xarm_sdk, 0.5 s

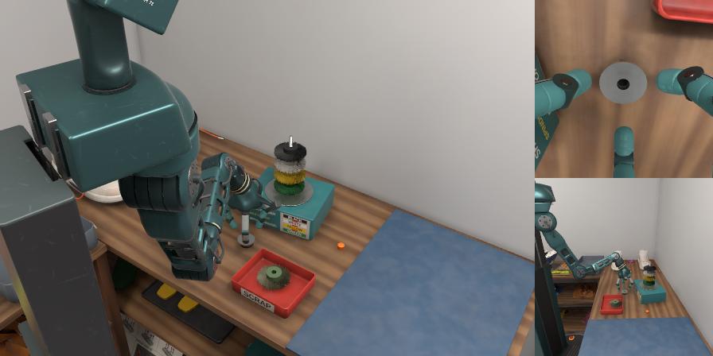R 426 277 840, 0 0 -100, -99 11 0, 60, tips 0 -38 153, 33 19 153, -33 19 153. Base. Camera -193 -639 1839, 48 64 -60, 80 -60 0
arm.set_servo_cartesian([426.1, 277.4, 839.7, -179.8, 0.0, -96.5])
arm.set_gripper_position(344)
arm.move_thumb(0.0, -38.3, 152.7)
arm.move_index(33.0, 19.0, 152.6)
arm.move_middle(-33.0, 19.1, 152.7)
base.move(0.0, 0.0, 0.0)

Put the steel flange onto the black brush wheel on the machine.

arm.set_servo_cartesian([426.6, 277.9, 810.2, -179.9, -0.1, -96.0])
arm.set_gripper_position(335)
arm.move_thumb(0.0, -36.9, 152.6)
arm.move_index(31.5, 18.1, 152.5)
arm.move_middle(-31.6, 18.1, 152.7)
base.move(0.1, 0.0, 0.0)
